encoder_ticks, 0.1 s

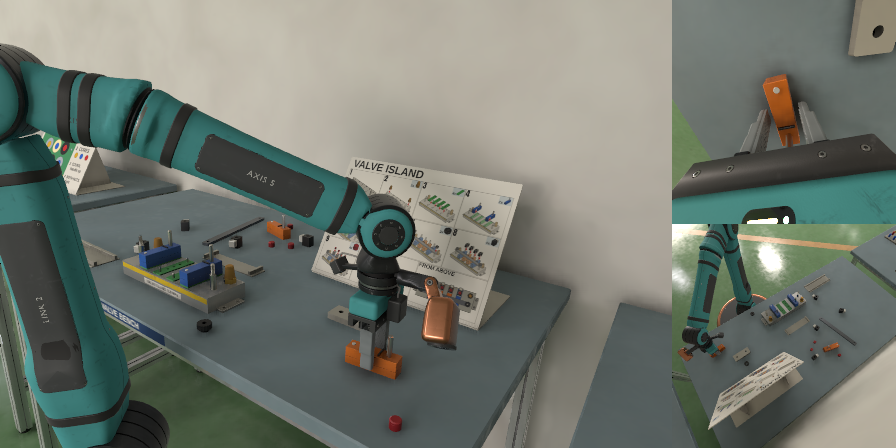R joints 61 -14 128 0 66 35, 267 -369 25, 0 0 -100, 99 -11 0, 40. Camera -385 -568 469, 88 37 -31, 40 -92 4
2740,1890,3499,2048,2803,2450,40

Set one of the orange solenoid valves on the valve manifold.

2739,1889,3499,2047,2806,2451,13
